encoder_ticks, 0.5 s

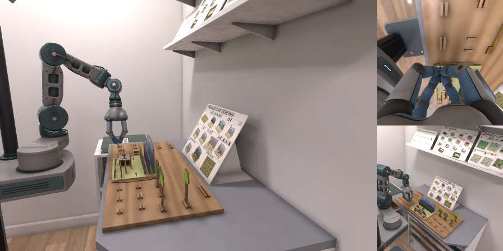R joints -74 64 -2 129 25 55 43, 371 108 105, -4 -25 -97, 59 -79 18, 5, tips 0 -12 156, 13 0 156, 0 12 157, -12 0 157. Torso joints 571. Base. Camera 200 -1030 410, 42 88 -20, 90 -43 1
1211,2776,2023,3512,2333,2679,2539,5,0,-12,156,13,0,156,0,12,157,-12,0,157,571,0,0,2048

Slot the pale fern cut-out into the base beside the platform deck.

1265,2839,2014,3602,2296,2576,2476,0,0,-2,151,-1,0,148,0,-5,147,5,0,147,571,0,0,2048
